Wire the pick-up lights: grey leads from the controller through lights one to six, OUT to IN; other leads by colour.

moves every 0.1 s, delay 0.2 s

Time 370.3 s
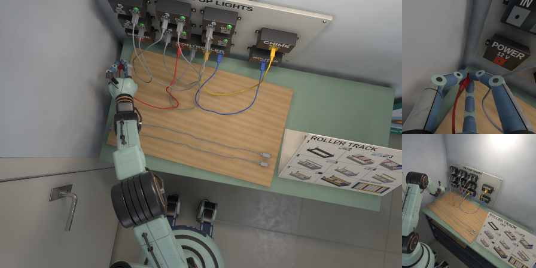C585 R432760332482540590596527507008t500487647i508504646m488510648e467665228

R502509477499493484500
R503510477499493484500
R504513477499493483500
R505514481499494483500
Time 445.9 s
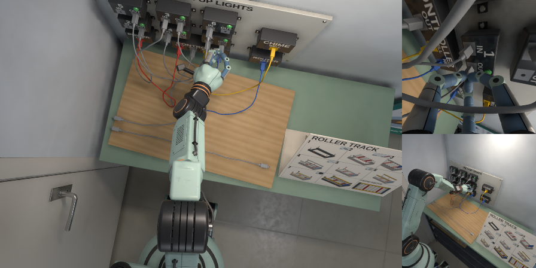C585 R519735335538540583562422508003t500488645i505503643m490505645e493652217

hold
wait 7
R502498505
R502497506
R502498507
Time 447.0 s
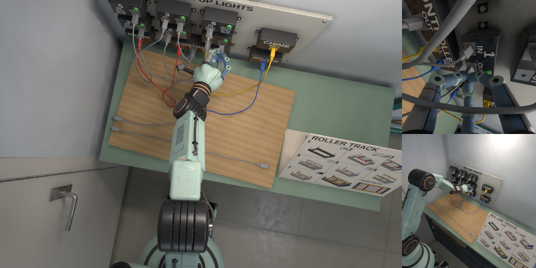C585 R519735335538540583562422508003t500488645i505503643m490505645e493652217

R502499508
R503499509
R503500510
R503501510
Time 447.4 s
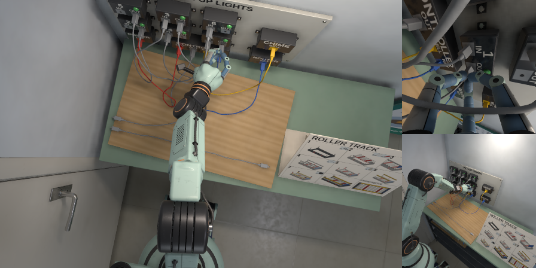C585 R519734335538540583562422509003t500488645i505503643m490505645e493652217

R504501511
hold
hold
hold
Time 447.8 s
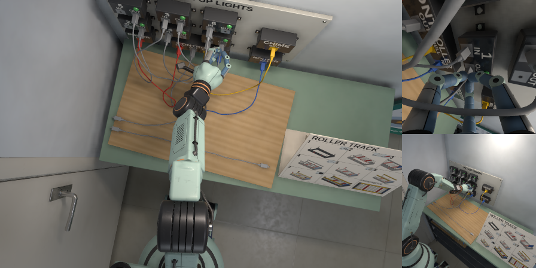C585 R519733336538540584562422509003t500488645i505503643m490507645e493653218

hold
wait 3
R502500503
R500500498
hold
